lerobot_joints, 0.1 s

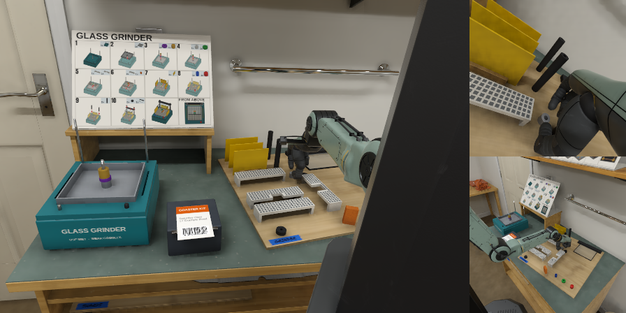R joints -30 13 75 -1 -49 2, 595 316 25, 4 2 -100, 88 48 5, 15, tips 22 32 128, 23 81 130, 8 52 90, -13 48 80. Torso joints 768. Base. Camera -291 122 509, 81 38 -44, 44 -90 5
{"j1.pos": -29.9, "j2.pos": 13.2, "j3.pos": 75.3, "j4.pos": -1.1, "j5.pos": -48.6, "j6.pos": 1.7, "grip.pos": 13, "thumb_x.pos": 22.4, "thumb_y.pos": 32.0, "thumb_z.pos": 128.4, "index_x.pos": 23.1, "index_y.pos": 80.9, "index_z.pos": 130.1, "middle_x.pos": 7.6, "middle_y.pos": 52.1, "middle_z.pos": 89.8, "ring_x.pos": -13.4, "ring_y.pos": 48.2, "ring_z.pos": 79.9, "t1.pos": 767.9, "forward.pos": 0.0, "left.pos": 0.0, "turn_left.pos": 0.0}

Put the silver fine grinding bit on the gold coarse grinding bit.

{"j1.pos": -29.9, "j2.pos": 13.5, "j3.pos": 72.4, "j4.pos": -1.2, "j5.pos": -45.9, "j6.pos": 1.9, "grip.pos": 13, "thumb_x.pos": 22.4, "thumb_y.pos": 33.0, "thumb_z.pos": 128.4, "index_x.pos": 23.1, "index_y.pos": 79.9, "index_z.pos": 130.1, "middle_x.pos": 7.6, "middle_y.pos": 52.0, "middle_z.pos": 89.8, "ring_x.pos": -13.4, "ring_y.pos": 47.6, "ring_z.pos": 79.9, "t1.pos": 767.9, "forward.pos": -0.1, "left.pos": 0.0, "turn_left.pos": 0.0}
